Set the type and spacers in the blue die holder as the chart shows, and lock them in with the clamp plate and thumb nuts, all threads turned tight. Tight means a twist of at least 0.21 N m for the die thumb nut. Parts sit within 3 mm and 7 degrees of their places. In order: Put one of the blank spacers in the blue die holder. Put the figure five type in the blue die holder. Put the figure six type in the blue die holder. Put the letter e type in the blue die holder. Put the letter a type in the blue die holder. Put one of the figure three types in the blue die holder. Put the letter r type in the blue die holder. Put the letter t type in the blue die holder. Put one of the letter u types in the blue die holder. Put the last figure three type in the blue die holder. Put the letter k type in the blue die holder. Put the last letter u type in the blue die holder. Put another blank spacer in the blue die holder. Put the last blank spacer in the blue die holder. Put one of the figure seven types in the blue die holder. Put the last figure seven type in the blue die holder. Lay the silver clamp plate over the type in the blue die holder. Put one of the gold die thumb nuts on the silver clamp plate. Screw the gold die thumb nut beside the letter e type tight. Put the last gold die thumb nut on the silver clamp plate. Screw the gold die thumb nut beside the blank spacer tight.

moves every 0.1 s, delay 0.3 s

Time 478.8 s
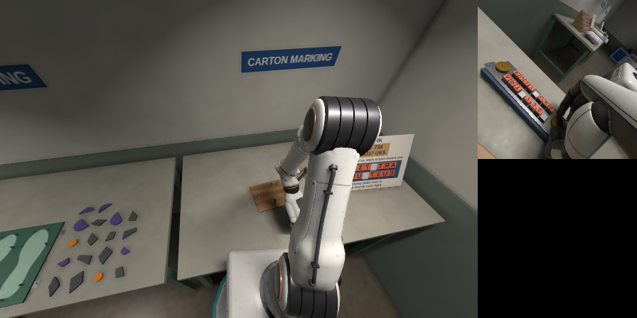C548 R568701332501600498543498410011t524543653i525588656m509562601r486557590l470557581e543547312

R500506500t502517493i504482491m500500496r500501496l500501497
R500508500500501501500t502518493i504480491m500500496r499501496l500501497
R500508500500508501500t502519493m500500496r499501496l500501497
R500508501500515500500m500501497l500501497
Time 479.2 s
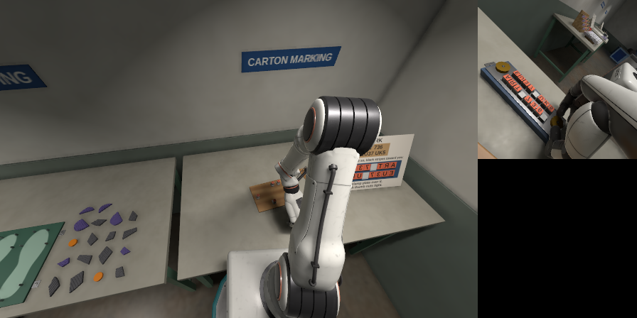C547 R569701332501600498543498410011t524543654i525588656m509562596r486557586l470558577e543547312

R500508501500518500500m500501497r500502498
R499508501500518501500
R499508500500518501500
R498508500500519501500m500501499r499502499
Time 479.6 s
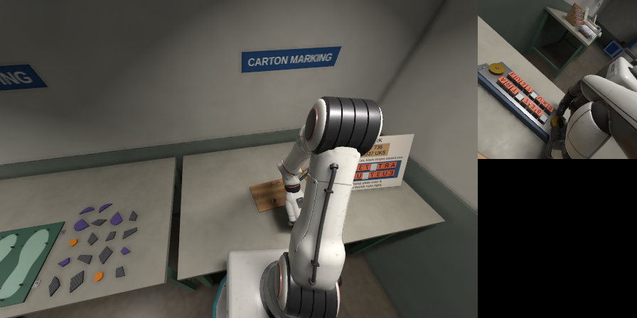C547 R569701332501600498529498404011t522543653i527588656m509563591r486558581l469559573e546548314

R498507500500519500500
R499507501500519500500
R500506501500519501500
R500506501500518501500
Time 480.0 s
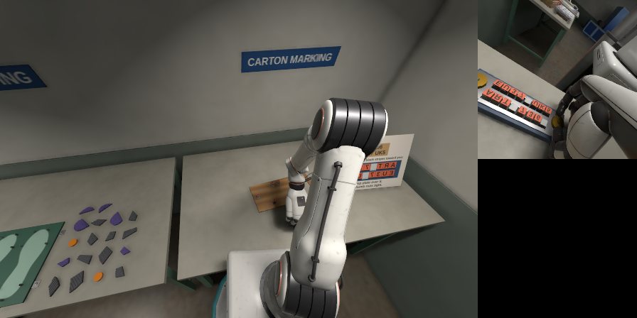C547 R568701333500600498505498400010t519544652i527587656m509563589r486560580l469559572e549549315

R500506501500512500500
hold
hold
Rt509515495i501482492
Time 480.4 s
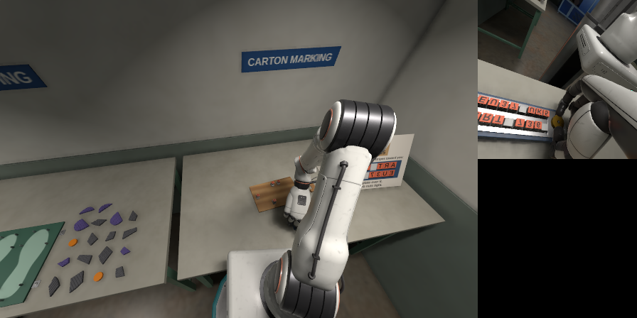C547 R568701333500600498478498402010t517545652i527587656m509564588r485561579l469559572e554551315

Rt507510497i501488495
Rt502503499i500496498
Rt500499500i501500500
Ri500501500
Rt499497501i500502501
Rt500497500i500503501
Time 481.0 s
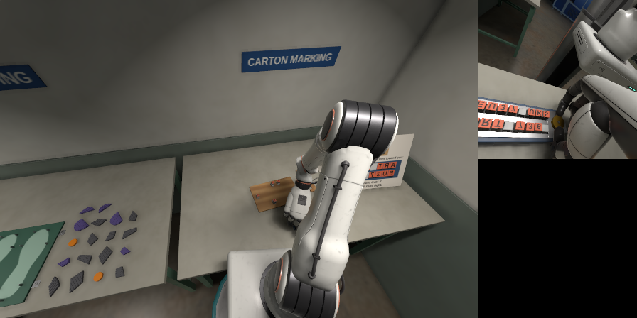C547 R568702333500600498476498403010t517545652i527588656m509564588r485561579l469559572e555551315

Rt499495501i499505502
Rt499495500i499506502
Rt499495501
Ri500506503r501500500l499500500
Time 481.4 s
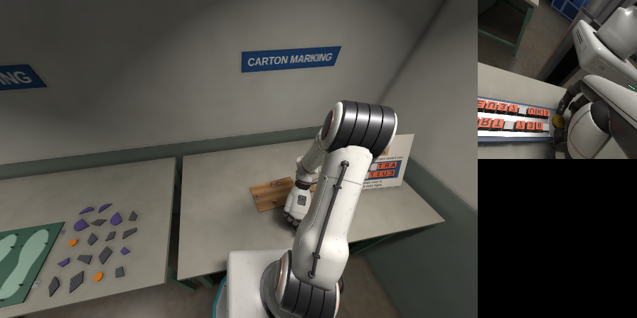C548 R568702333500600498474498403013t516543652i527589655m509564588r485561579l469559572e555551315

R499501499500499500500
R499498499501492500500i499505503
R500494498501483501500i499505503
R500495497500467500500t501503500
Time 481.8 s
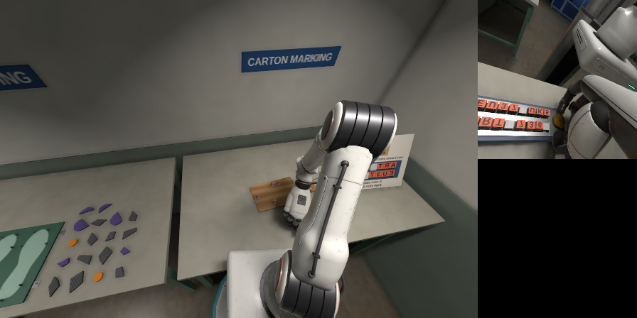C548 R568702333500600498474498403019t515538652i527591655m509564588r486561579l469559572e555551316

R500498498500453499500t503502501i499500500m500499506r499498503l502498503
R500499498500447499500t506502501i499498499m500499508r500495505l501499505
R500499498500451499500t506500501i498498498m500499508r500497509l502497508
R499499499500469499500t505500501m500500509r500499506l501499504
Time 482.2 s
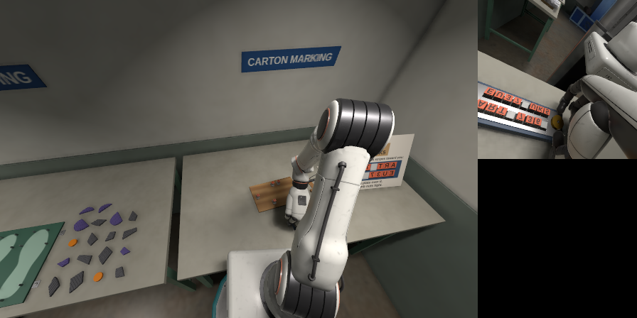C548 R568701332500600498512498401021t516538653i526597658m509564589r486561580l468559572e547548313

Ri499499500m500500508r500500504l502497505
R500499500499498499500t502500500m500499507r500500503l501498504
Rt501500500r500500503
Rr500500503l500500502
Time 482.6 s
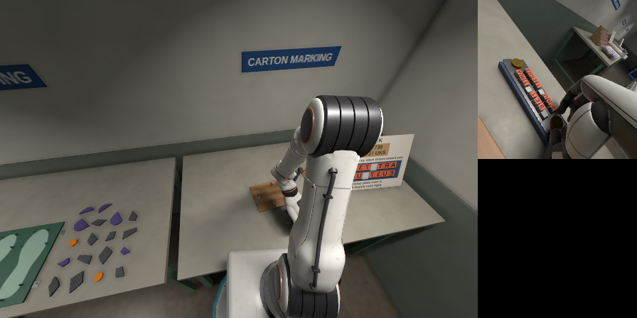C547 R569701332500600499563499423019t522539654i524595656m509562598r486557588l469556579e541544309

R501500499r500500503l500501502
R501501499501501500500
Rt500502500i500497500
Rt501505500i501495500
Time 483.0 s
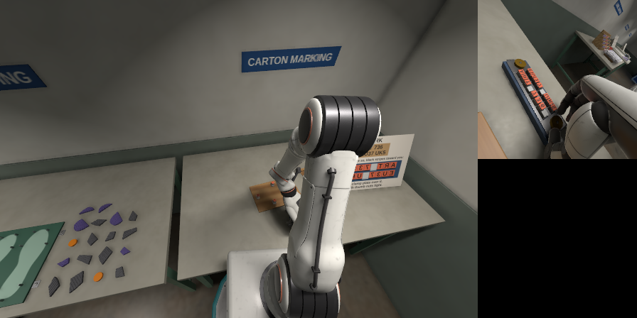C548 R568700332501600498565498424018t524539655i524595657m509561605r486557591l470555583e540544309

Ri501495500
Ri501494500
Rt500499500i500495500
Rt500497500i500494500
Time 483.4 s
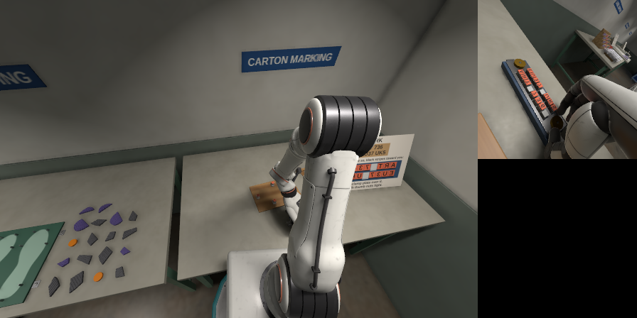C548 R569701332501600499564498423015t524540655i524592657m509561605r486557593l470555585e540544309

Rt500502499i500496498l500500499
Rt501510496i502490494m500500496r499501497l500501497
R500500500t502518492i504484490m500500495r500500496l501500496
Rt502518492i504482490r500500496l501501496
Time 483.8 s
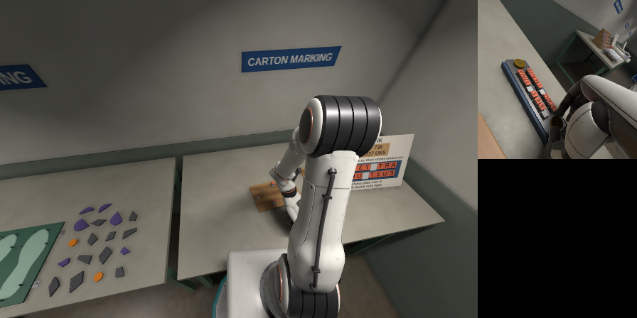C548 R569701332501600499564498423012t524541655i525587658m509561605r486557593l470555585e540544309

Rt502520492i503480490m500500495r500500496l501501496
Rm500500496r500500496
Rm500500496r500501496l501501497
R500502499i504480489m500500496r500501496l500501497
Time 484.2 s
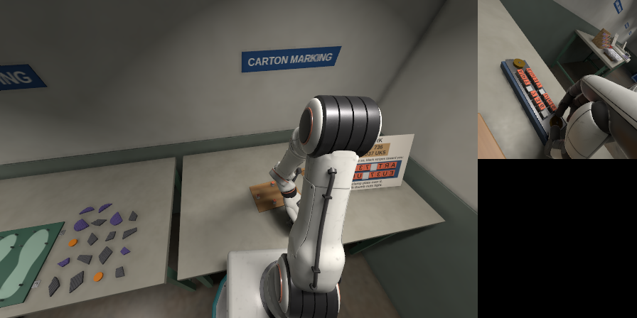C548 R569701332501600499564498423009t525543654i527586657m509561600r486557589l470556580e540544309

R500505499
R500507500m500500496r499501496l500501497
R500508500500501500500m500501496l500501497
R500508500500508500500
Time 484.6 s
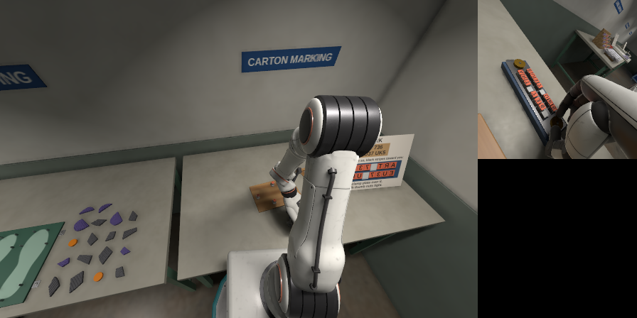C548 R569701332501600499564498423010t524543654i525586657m509562594r486558584l470558576e540544309

R500508500500514500500m500502498r500502498l500501498
R499508500500518500500
R498508500500519501500
R498508499500519501500m500501499r499502499
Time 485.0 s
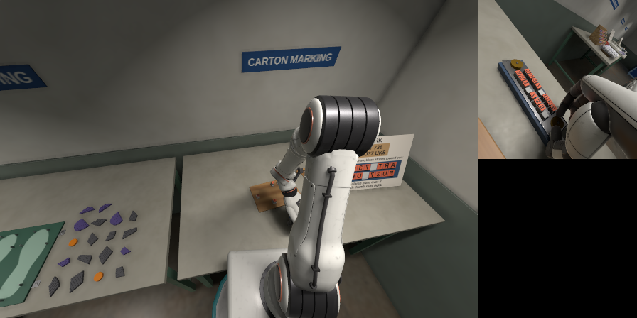C547 R569701332502600499558498419010t522543653i525587656m509563590r486558581l469559573e541545310

R497508499500519500500
R497508499499520500500
R496508500500519501500
R496507500500515501500
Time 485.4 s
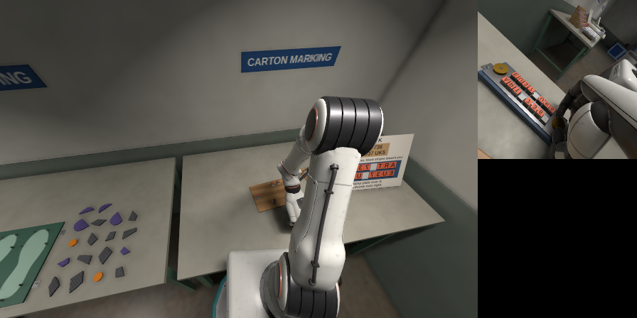C547 R569701332501600499535499406012t517543653i526587656m509564589r486561580l469560572e544547312

R496507500500510500500
R496507500500508500500
R495507500500509500500
R495507500500509500500
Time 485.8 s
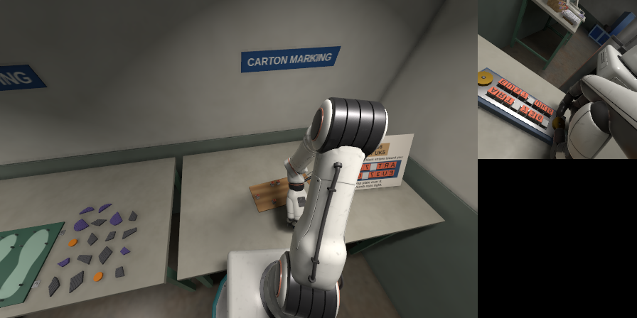C547 R569701332501600498513498401012t515543653i526587656m509564589r485561579l469560572e548549314

R495507501500509500500
R495507501500508500500
R495507501500508501500
R495507501500509500500
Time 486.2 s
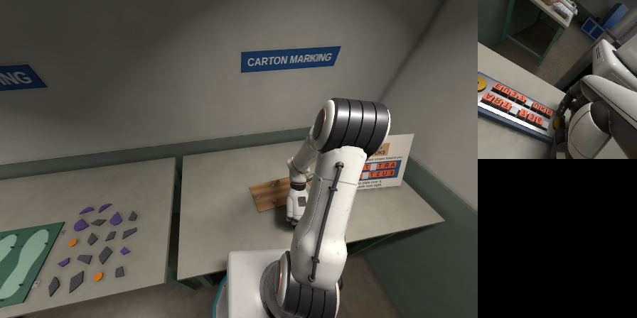C547 R569701332501600499505499400012t514543653i526587656m509564589r485561579l469560572e549549314

R495507501500509500500
R495507501500509500500
R495507502500510500500
R495507502500514500500
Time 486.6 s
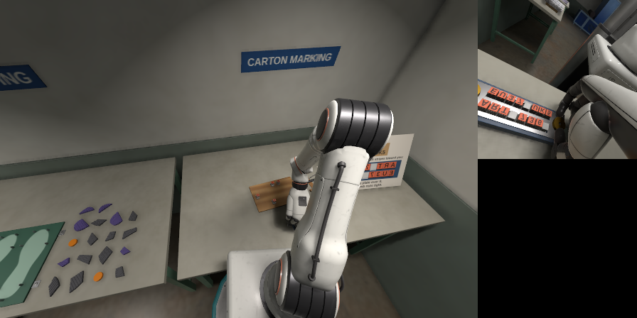C547 R569701332500600499496499400012t514543653i526587656m509564589r485561579l469560572e551549314

R494507502500517500500
R494507502500512500500
hold
hold
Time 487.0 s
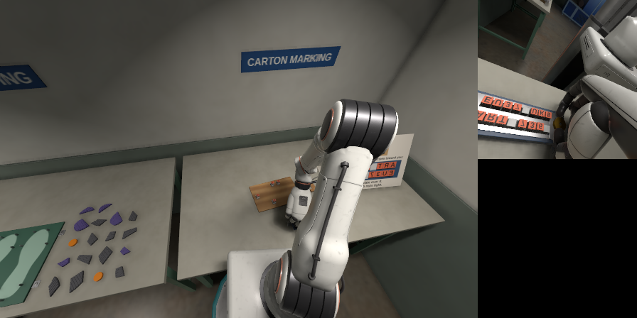C547 R569701332500600499482499402012t515543653i526586655m509564589r485561579l469560572e553550314

Rt510517494i501484494
Rt508512497i501489497
Rt503504499i501496499
Rt500499500i501500500
Ri499501501
Rt498497500i499502500
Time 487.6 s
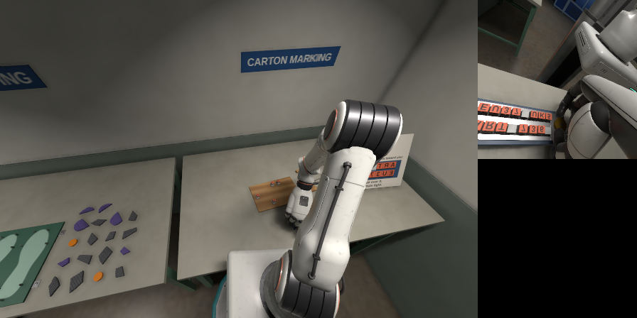C547 R569701332499600499476499403012t516542654i526586655m509564589r485561579l469560572e555550314

Rt498497500i499502500
Rt498494501i500504500
R499502501t498494501i499504501
Rt498494501
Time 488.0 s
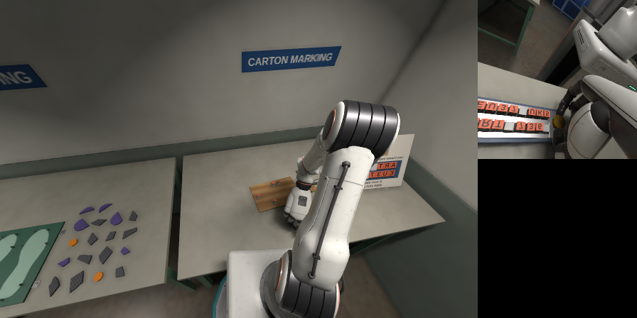C548 R568702332500600499475499403014t516541653i526589655m509564589r485561579l469560572e555551315

Rr501500500l499500500
R500501500499499500500t499496501
R500498499500493500500t509500503i498505503m500497517r501496514l501496513
R500494499500483500500t510501502i499502502m500497516r500496514l502496512
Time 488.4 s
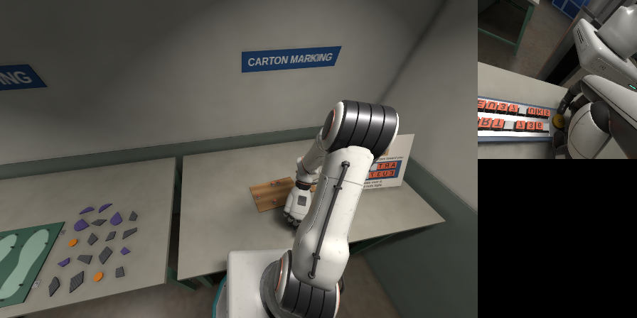C548 R568702333500600499474499403020t514537652i526591654m509564589r485561579l469560572e555551315

R500494498500467500500t508505500i499498500m500499511r499498509l502497508
R500497498500453500500t503503500i499500500m500501504r499500503l501500502
R500499498499447499500r500500502l501500501
R500499499500450498500
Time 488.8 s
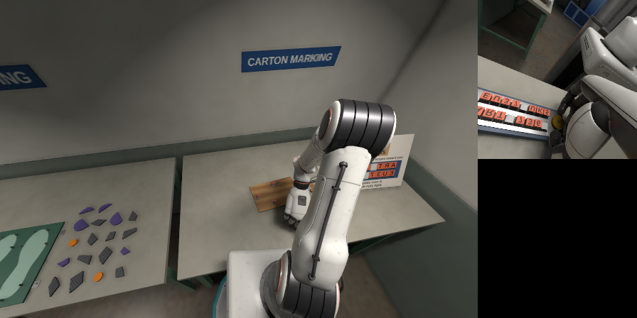C548 R568701332500600499493499400021t523536655i524594657m509561603r486557592l469556583e553550314

R499499499500469499500r500500501
R499500499500490499500
hold
hold
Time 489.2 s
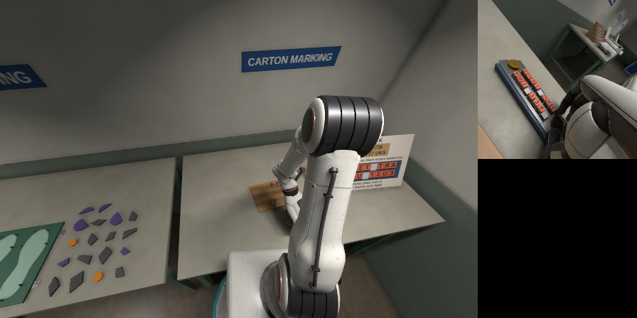C548 R569700332500600499561499421019t524539655i524595657m509562605r486557594l470556584e542545309

hold
R501502499
R501504499499500500500t500502500i500498500
R500503500t500505500i500495500
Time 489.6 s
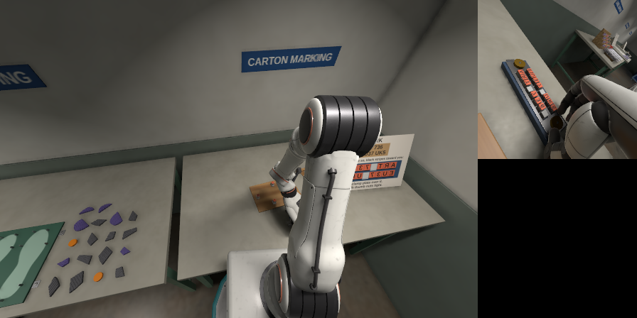C548 R569701332501600499564498423019t524539655i524595657m509562605r486557594l470556584e540544308

R500501500
Ri500495500
Rt500497500i501495500
Ri500498500
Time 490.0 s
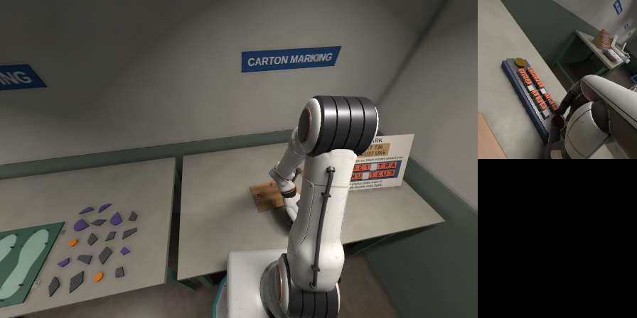C548 R569702332501600498564498423015t524542655i524592657m509562605r486557594l470556584e540545310

Rt501504498i501495498m500500499r500500498l500500499
Rt501513495i502489494m500499495r500500496l500500496
Rt502520492i503482491r500500496l501500496
Rm500500495r500500496l501501496
Rt502518493i504482492m500500495r500500496l501501496
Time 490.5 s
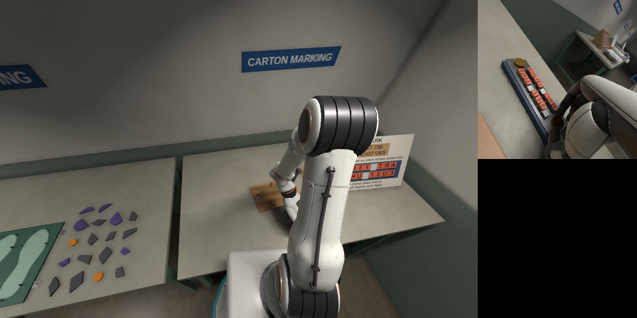C548 R569702332501600498564498423014t524541655i525589657m509562605r486557594l470556584e540545310

R500499499500506500500r500500496
R500499500500513500500m500500496r500501496l500501497
R500500500500517500500i502482491m500500496r500501496l500501497
R500500500500518500500
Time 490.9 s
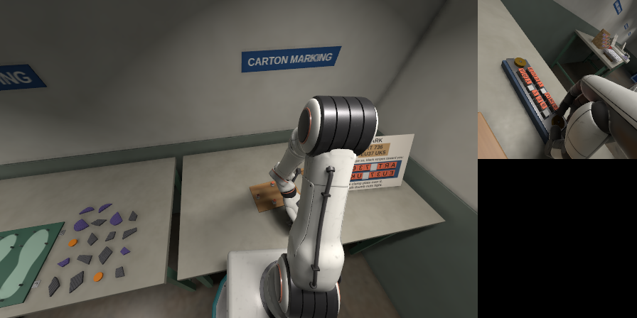C548 R569702332501600498564498423010t525544654i525587655m509562599r486557588l470557579e540545310

R500500500500517500500m500500496r500501496l500501497
R500500500500517500500
R500500500501518500500m500501497r499501497l500501498
R500500500501518501500
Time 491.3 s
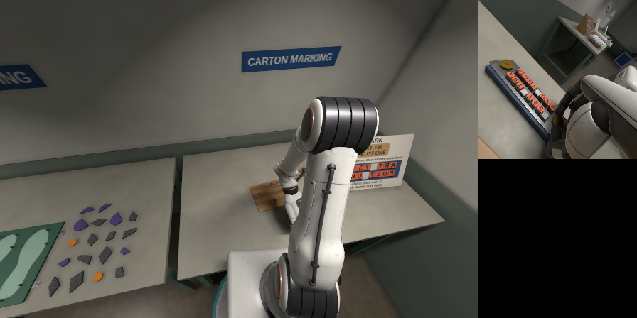C548 R569702332502600498544497410009t523544654i527587656m509561594r486558583l470558575e543547313

R499500500500518501500t507517493m500502498r499502499l500501499
R499500500500519500500
R500500500500518500500
R500500500500518501500
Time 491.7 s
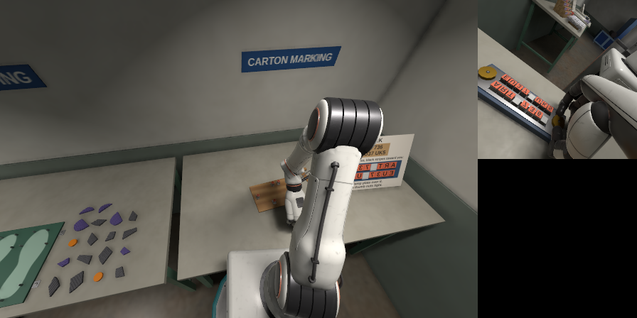C548 R568702332501600498519498402009t520545654i527586656m509562590r486559580l469559573e547549314

R500500501500519501500t511518493r500501499
R499500501500519500500
R499500500500496500500
R497500499
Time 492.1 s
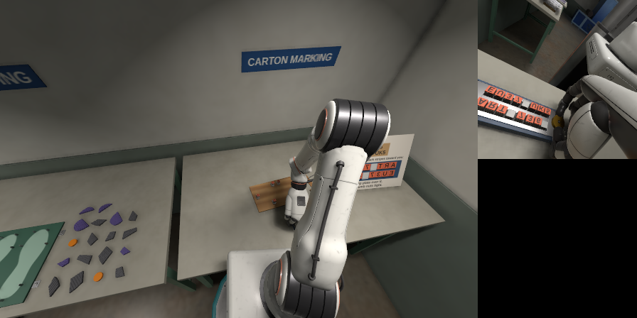C548 R568702332501600498493498400010t518544653i527587656m509564589r486560580l469560572e552550315

hold
hold
hold
hold
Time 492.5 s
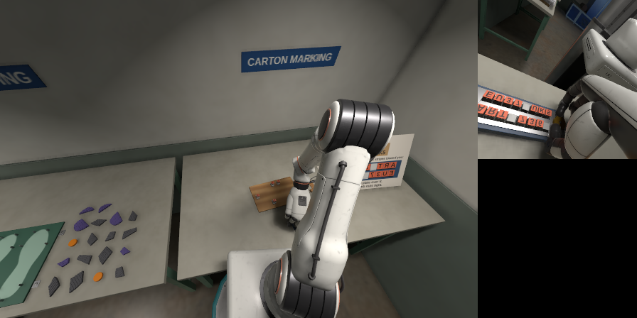C548 R569702332500600498489498401008t527546653i527586656m509564589r486561579l469560572e553550315

R497500500499502500500t501513495i501485493
Rt501509497i501490496
Rt500503499i500496499
R496501500500500499500t501500500i501500500
Rt500499500i500501500
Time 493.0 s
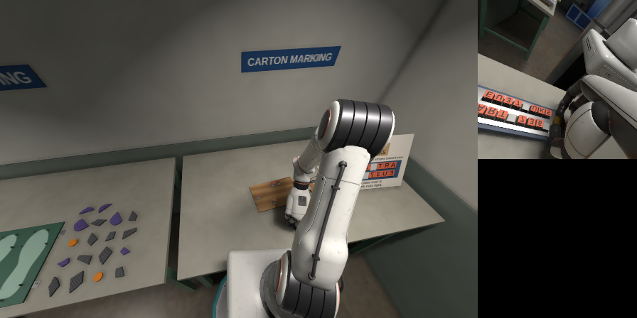C548 R569702332500600498488498401008t526546653i527586656m509564589r486561579l469560572e553550315

Rt500498500i500501499
Rt500498500i500501499
Rt499494501i499505499m500499503r500499502l500499502
Rt498494502i498506500m500499508r500496504
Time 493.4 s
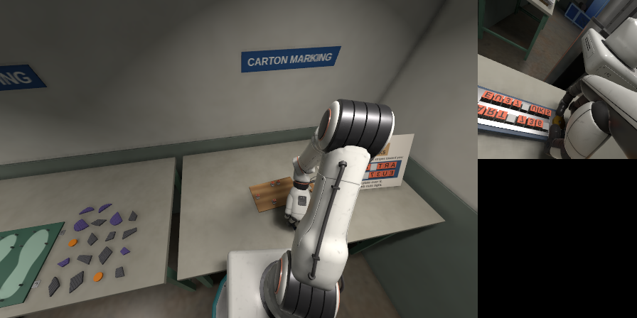C548 R569702332500600498488498401010t527545653i527588657m509564589r486561579l469560572e553550315

Rt497495501i497506501m500497510r500497509l501497507
Ri498502501m500498510r500499506l502496506
R500499499500499500500m499500508r500500504l501498507
R498498499500492500500t499498501m499501506r500500503l501499506
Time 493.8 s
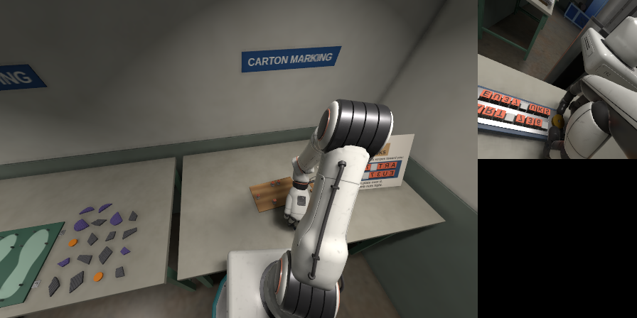C548 R568702332500600498488498401017t526540654i526593655m509563592r486559581l468559574e552550315

R496496500500483500500t500501500r500500503l500501504
R497496499499471500500r500500503l501500503
R500498498499462500500r500500503
R500500499500458500500r500500503
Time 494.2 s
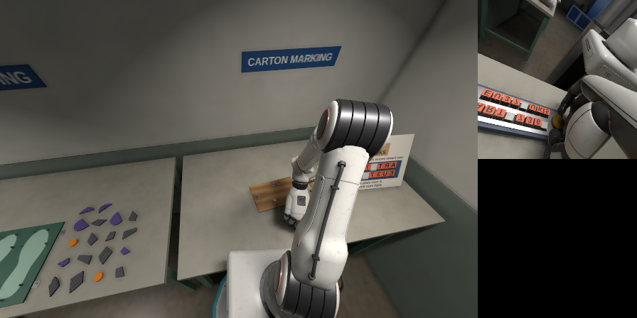C548 R568702332500600498493498400021t524537655i524595656m509561604r486557588l469556582e551550315

R500499499500460499500
R500499499500475499500
hold
hold
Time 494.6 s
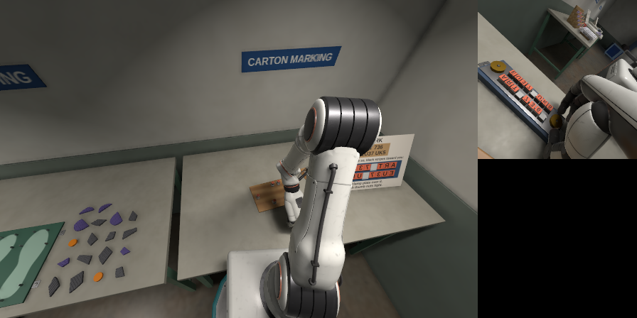C548 R568701332501600498552498414019t524538654i524595657m508561605r486557593l470555585e541545310

hold
R502499499501499500500
R503499498t500502500i500497500
R503500498500499500500t500504500i500495500
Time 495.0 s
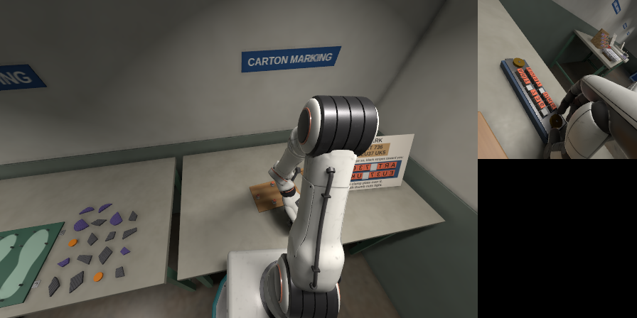C548 R568701332501600498563497423019t524538654i524595657m508561605r486557593l470555585e540545309

R501500499t500504500
Rt500503500i501495500
Rt500502500i501494500
Rt500502500
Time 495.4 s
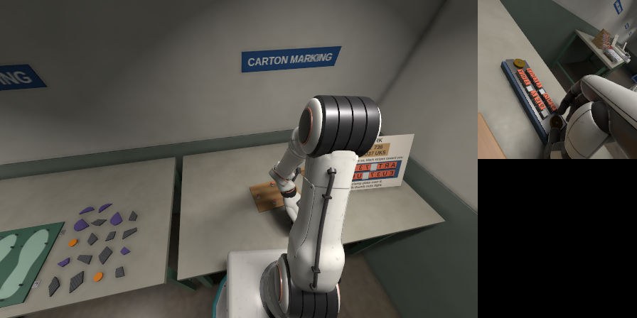C548 R569701332501600498564498424017t524540654i524594657m508561605r486557593l470555585e540544309

Rt500498500i500499499
Rt501505497i501493496m500500499r500500499l500500498
Rt501513494i502486492m501500496r500500496l500500496
Rt502519492i503481490m501500495l501500496
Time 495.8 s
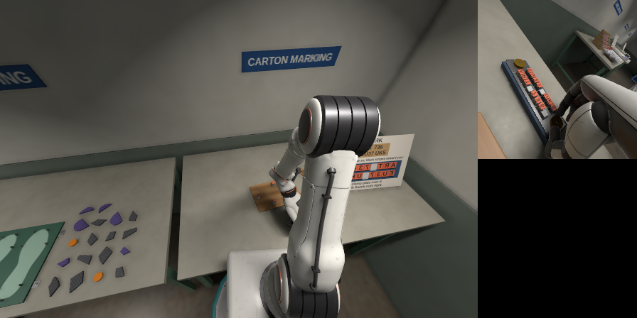C548 R569701332502600498565498424013t524542655i525589657m508561605r486557593l470555585e540545309

Ri503483492m500500495r500500496l501501496
Rt502520492i504481491m500500495r500500496l501501496
Rm500500496r500500496
R500502500m500500496r500501496l501501497
R501505501m500500496r500501496l500501497
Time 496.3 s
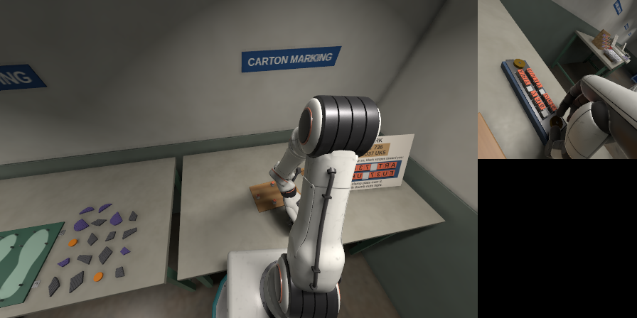C548 R569701332502600498564498424010t524543654i525587656m509561599r486557589l470556580e540545309

R501507501
R501508501500500500500m500501496r499501496l500501497
R501509501500506500500
R501508501500513501500
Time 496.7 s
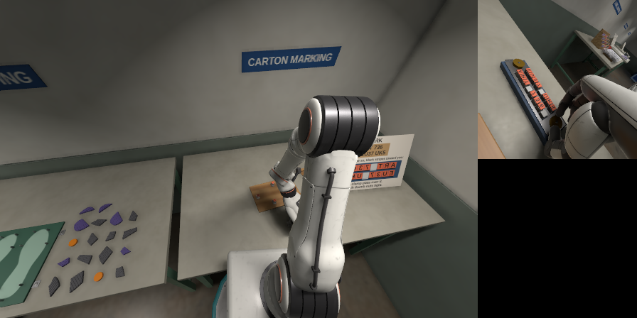C547 R569701332502600498564498423010t525543654i527587656m509562594r486558584l470558576e540545309

R501508501500517501500m500502498r500502498l500501499
R500508501500518501500
R500508500500518500500
R499507500500517500500
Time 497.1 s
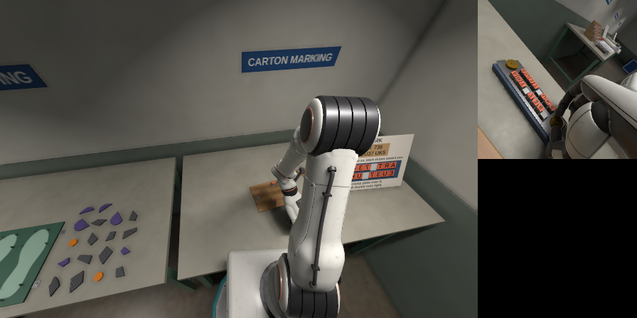C547 R569701332502600499552498415011t522543654i527587655m509563591r486558581l469558573e541545311

R499507500500518501500
R499507501500519501500
R498507501500519501500
R498507501500519501500
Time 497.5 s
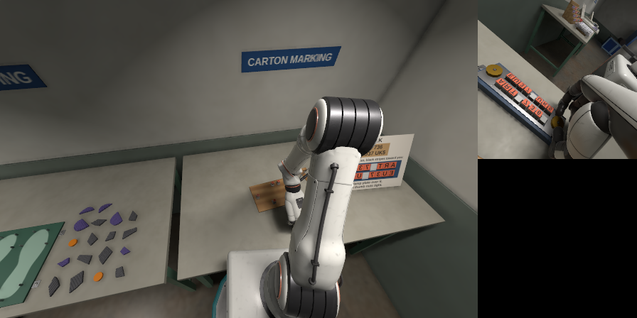C547 R569701332501600499525498403010t517544653i528587655m509564589r486560580l469559573e546548313

R497506501500519500500
R497506501500520500500
R496506501500521500500
R496506501500519501500
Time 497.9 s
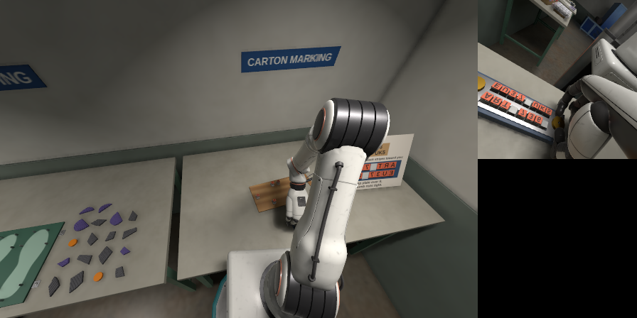C547 R569701332501600498499498400011t514544653i528587655m509564589r486560580l469559573e550549315

R495506501500512501500
hold
hold
Rt509515495i499486495r499501499
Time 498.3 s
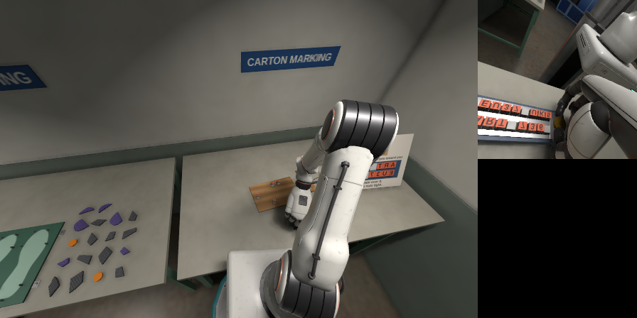C547 R569701332500600498477498403011t516544654i529586655m509564589r486560580l469559573e554550315

Rt507510497i500490497
Rt503503499i500496499r500501500
Rt500499500i501500500r501500500
R493505503500502499500i500502501
Rt498498500i500502500r500499500
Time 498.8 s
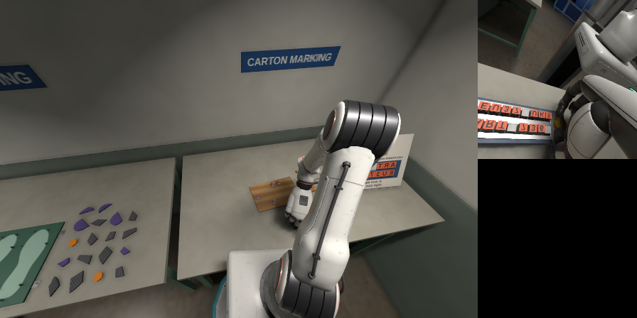C547 R569701332499600498477498403011t517543654i528586655m509564589r485561579l469559572e555550315

Rt498497501i500502500
R499502500t498494501i500503500
Rt497494501
Rt497493501
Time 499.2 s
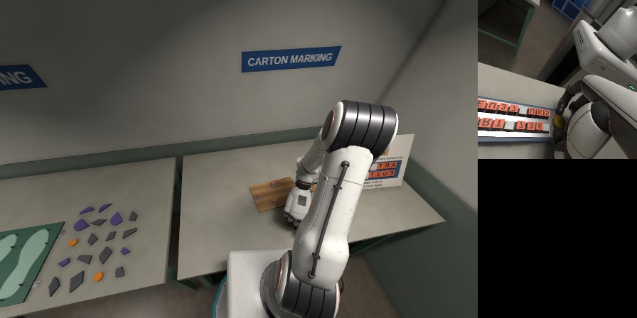C548 R568702333500600498475498403013t518543653i529589655m509564589r486560580l469559572e555551315

Ri499502500
R500501500500499500500
R500497499500492500500t499497502
R500493499500482500500t508499503i496503502m500497516r500497514l501496512
